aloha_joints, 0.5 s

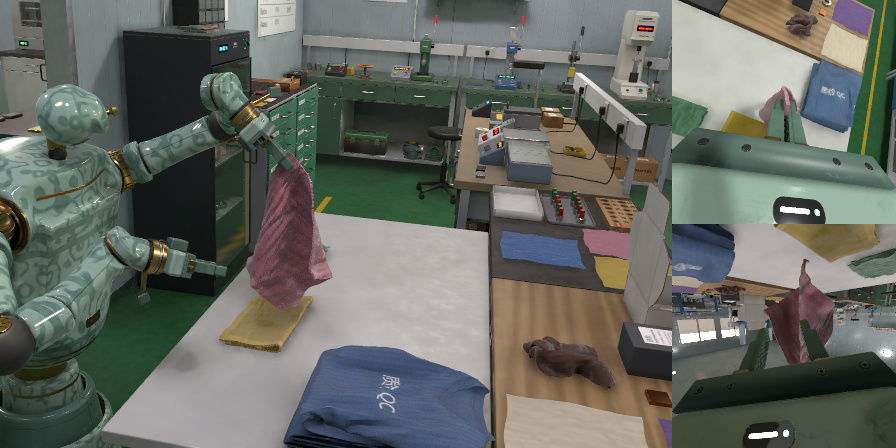R joints 79 50 -70 141 46 -64 62, 484 -50 1033, 68 64 -35, -72 66 -19, 43. L joints 126 23 -75 92 116 -130 -62, 591 115 1231, 69 11 -71, 17 -99 1, 3. Torso joints 248. Base. Camera 974 -1239 1599, -18 92 -34, 98 21 5
[2.204, 0.407, -1.307, 1.601, 2.026, -2.263, -1.075, 0.03, 1.380, 0.875, -1.230, 2.459, 0.807, -1.114, 1.086, 0.39, 0.248, 0.000, 0.000, 0.000]

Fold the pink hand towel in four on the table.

[2.111, 0.400, -1.169, 1.641, 1.953, -2.169, -1.316, 0.00, 1.367, 0.983, -1.234, 2.412, 0.763, -0.905, 0.892, 0.37, 0.248, 0.000, 0.000, 0.000]
